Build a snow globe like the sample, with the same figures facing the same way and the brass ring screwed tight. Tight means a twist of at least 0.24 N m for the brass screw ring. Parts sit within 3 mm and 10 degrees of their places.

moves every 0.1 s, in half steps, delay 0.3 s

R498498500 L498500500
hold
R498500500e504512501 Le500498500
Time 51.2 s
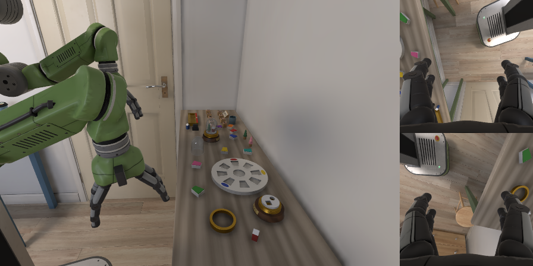C525 R467587337504599513591491541126t518426647i518574647m482574647r482426647e391548323 L431568422509599490401510504126t518574647i518426647m482426647r482574647e356536415

L498498500
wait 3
B501501500
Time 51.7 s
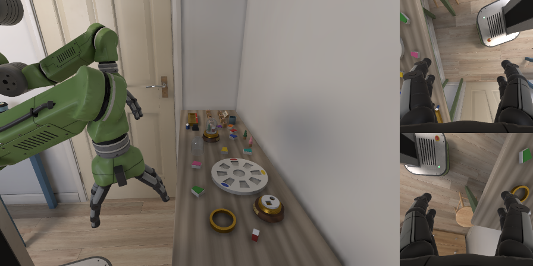C525 R467587337504599513591491541126t518426647i518574647m482574647r482426647e391549323 L431568422509599490401509504126t518574647i518426647m482426647r482574647e356536415

B504505499
B511511498
B519520497
B527527496
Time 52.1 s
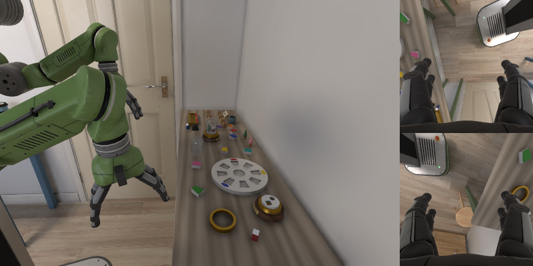C525 R467587337504599513591491541126t518426647i518574647m482574647r482426647e391549323 L431568422509599490401510504126t518574647i518426647m482426647r482574647e356536415

B533534495
B539540495
B543544494
B545547493
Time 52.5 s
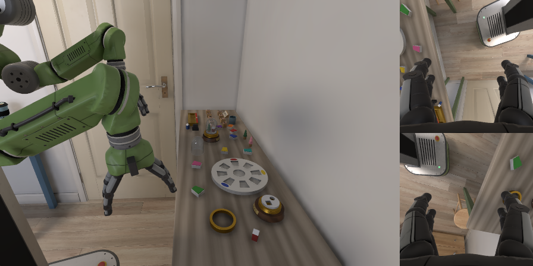C525 R471587347505599513591490540126t518426647i518574647m482574647r482426647e395549332 L436568432509599490401510505126t518574647i518426647m482426647r482574647e360536425

B546548493
B547549493
B546547493
B544545493
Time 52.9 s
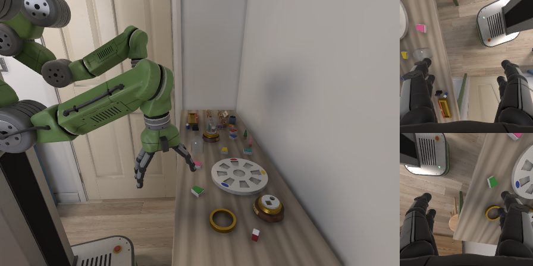C525 R483587370505599512592491539126t518426647i518574647m482574647r482426647e405549354 L450568456509599489401509506126t518574647i518426647m482426647r482574647e372536448

B541541494
B536537495
B530531496
B523524496
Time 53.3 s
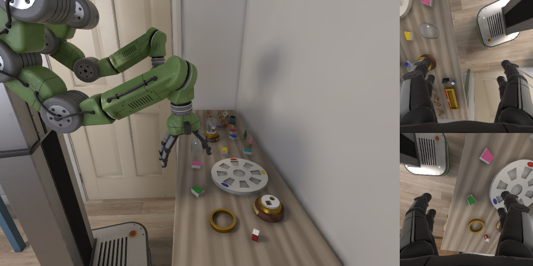C525 R495587393505599512592491537126t518426647i518574647m482574647r482426647e417549379 L463568479508599489401509508126t518574647i518426647m482426647r482574647e386536473

B515516497
B508508499
hold
hold
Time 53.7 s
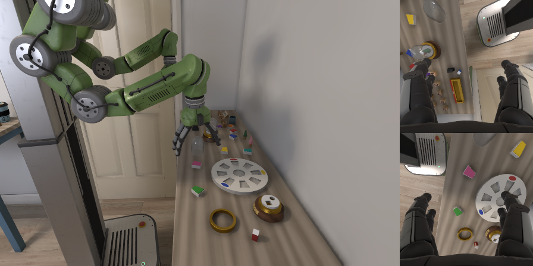C525 R503587408505599512593491536126t518426647i518574647m482574647r482426647e426549397 L473568495508599489401509510126t518574647i518426647m482426647r482574647e396536492

hold
hold
hold
hold
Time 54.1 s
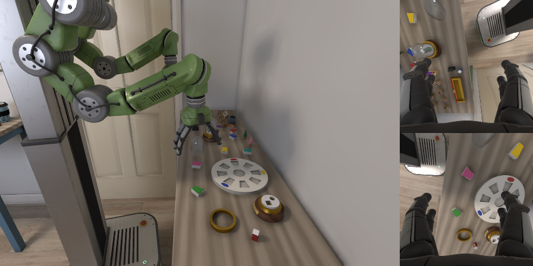C525 R503587407505599512593491536126t518426647i518574647m482574647r482426647e426549398 L472568494509599489401510510126t518574647i518426647m482426647r482574647e397536493

hold
hold
hold
R512498498499484496500t500503500i500497500m500497500r500503500
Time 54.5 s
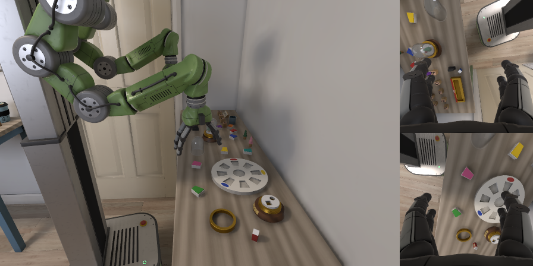C525 R503587408505599512593491536126t518426647i518574647m482574647r482426647e427549398 L473568495508599489401509510126t518574647i518426647m482426647r482574647e397536493

R528500500495464493500t500509500i500491500m500491500r500509500
R548500505491442491500t500512500i500488500m500488500r500512500
R560500505490426488500t500510500i500489500m500489500r500511500
R565500498488414486500t500508500i500489500m500489500r500511500
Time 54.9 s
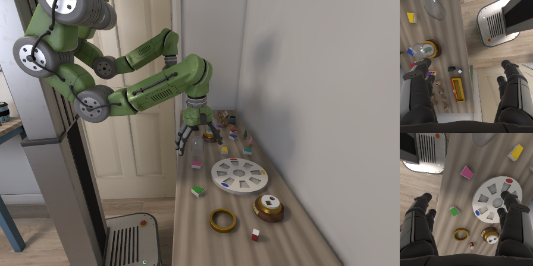C525 R506587408506599511588489547124t518430647i518570647m482570647r482430647e429549398 L472568494509599489401510510126t518574647i518426647m482426647r482574647e397536493

R561502487486410486500t500506500i500489500m500489500r500511500
R549506469486410486500t500505500i500489500m500489500r500511500
R538510451484408487500t500506500i500489500m500489500r500511500
R528514440482408487500t500507500i500489500m500489500r500511500
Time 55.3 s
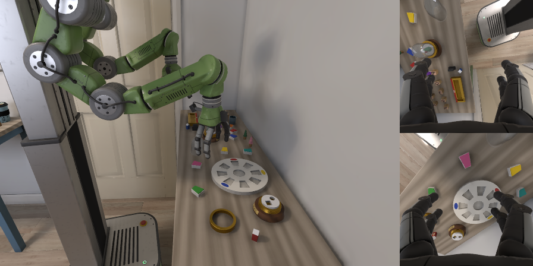C525 R520588407509599507544490589098t518442647i518556647m482556647r482444647e440547399 L473568495508599489401509510126t518574647i518426647m482426647r482574647e397536493

R525516433481408489500t500508500i500489500m500489500r500511500
R523516431479408491500t500508500i500489500m500489500r500511500e506488489 Le502502500
R523516431479408493500t500509500i500488500m500488500r500512500
R523518431477408494500t500509500i500488500m500488500r500512500
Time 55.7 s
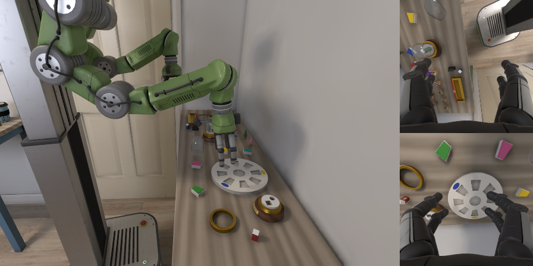C525 R526590397513599503486499599080t518449647i518544647m482544647r482456647e443546398 L473568495508599489401510510126t518574647i518426647m482426647r482574647e397536493

R521520430477410494500t500509500i500488500m500488500r500512500
R523518431475410494500t500511500i500494500m500494500r500506500
R521516430474410496500t500512499i500494499m500494499r500506499
R521516432474410498500t500513500
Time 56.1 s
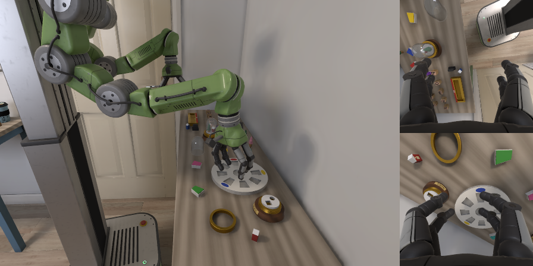C525 R532595379518598497422515560053t518461647i518529647m482529647r482471647e446543394 L473568495508599489401509510126t518574647i518426647m482426647r482574647e397536493

R523518433472410500500t500504499i500491498m500491498r500509498
R523518431470410499500t500513496i500476492m500476492r500524492
R523516431469410501500t500503500i500500501m500500501r500500501
R521516432469410501500t500512497i500489496m500489496r500511496
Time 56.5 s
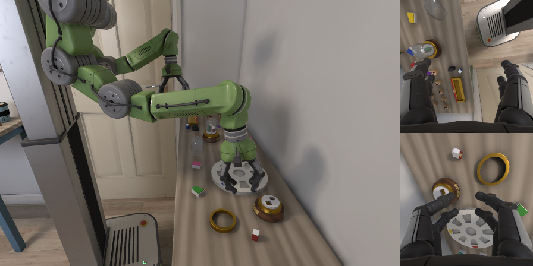C525 R537599364522597492402522495033t518474647i518523646m482523646r482477646e450543391 L473568495508599489401510510126t518574647i518426647m482426647r482574647e397536493

R522514435471414504500t500497502i500512504m500512504r500488504
R519514444473428504500
R513510455477442503500
R507506471484460501500
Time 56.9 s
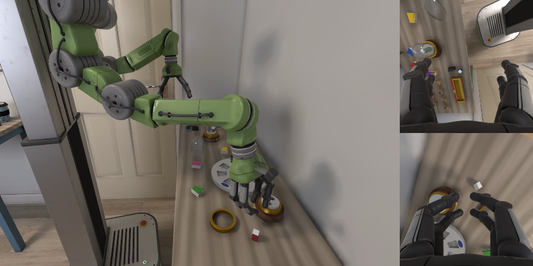C525 R542603349526596488426511433014t518483644i518513644m482513644r482487644e454542386 L473568494508599489401509510126t518574647i518426647m482426647r482574647e397536493

R505502483490476500500
R501500494496490499500
hold
hold
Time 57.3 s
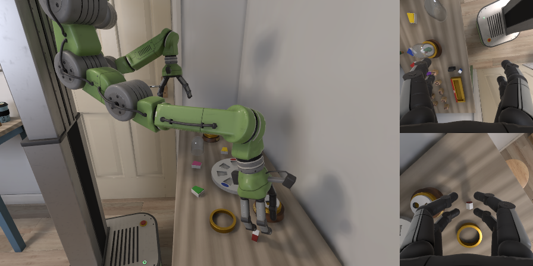C525 R545605342529595485451501413029t518477646i518522647m482522647r482478647e457542384 L473568494508599489401509510126t518574647i518426647m482426647r482574647e397536493

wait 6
R496496501
hold
hold
hold
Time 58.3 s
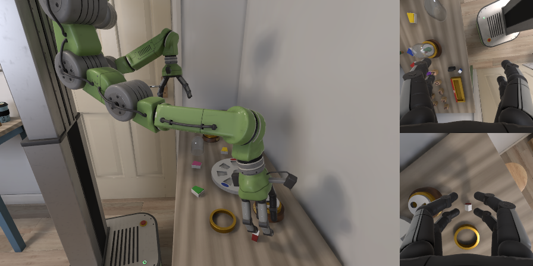C525 R545605342529595485452501412029t518477646i518522647m482522647r482478647e456542384 L473568494508599489401509510126t518574647i518426647m482426647r482574647e397536493

R496510497500498500500t500502499i500497499m500497499r500503499
R497522493t500509498i500486496m500486496r500514496
R497530493t500502500i500496499m500496499r500504499
R498532498t500509497i500486495m500486495r500514495
